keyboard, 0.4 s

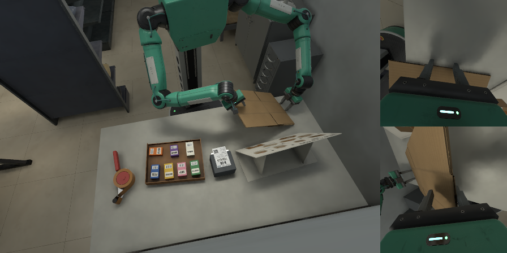R 215 874 638, 45 88 16, -83 47 -30, 53. L 557 1052 762, -22 97 -8, 34 0 -94, 50. Base. Camera 1066, -6 86 51, 100 7 0

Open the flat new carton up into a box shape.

R> a25 f16 s6 k1 j3 x1 L> f1 s1 i3 l8
